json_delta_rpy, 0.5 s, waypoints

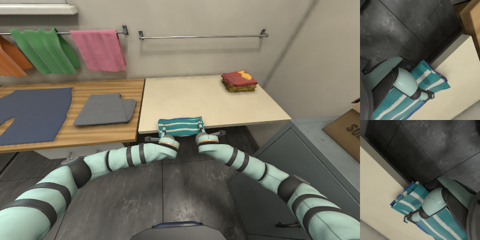R 601 -130 749, 99 7 -8, -8 -1 -100, 69, tips 13 -2 105, 18 80 107, 4 81 105. L 591 50 750, 99 7 -9, 9 1 100, 62, tips 13 -5 104, 18 -79 105, 4 -80 105. Base. Head -3 34. Camera 208 -5 1265, 66 -4 -75, -5 -100 1

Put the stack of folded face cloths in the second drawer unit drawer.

{"right": {"position": {"x": -0.2, "y": 0.2, "z": -0.1}, "grip": 0.76, "thumb": {"thumb_x": 0.1, "thumb_y": 7.8, "thumb_z": 0.0}, "index": {"index_x": 0.0, "index_y": 7.6, "index_z": -1.9}, "middle": {"middle_x": 0.0, "middle_y": -9.4, "middle_z": 0.0}}, "left": {"position": {"x": -0.1, "y": 0.0, "z": 0.1}, "grip": 0.55, "thumb": {"thumb_x": 0.0, "thumb_y": -8.9, "thumb_z": 0.0}, "index": {"index_x": 0.0, "index_y": 9.8, "index_z": 0.0}, "middle": {"middle_x": 0.1, "middle_y": 9.6, "middle_z": 0.0}}, "head": {"pan": -0.1, "tilt": -0.2}}
